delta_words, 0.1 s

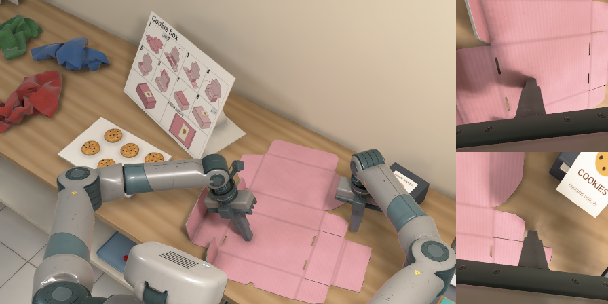R 322 1547 1100, 0 100 0, 94 0 -35, 0. L 23 1566 1085, 32 94 -11, 88 -34 -33, 0. Base. Camera 1581, -1 75 67, 100 2 0

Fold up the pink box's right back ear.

R down 25 away 1 tipaway 0 L left 1 down 14 near 1 tipleft 1 B500500500
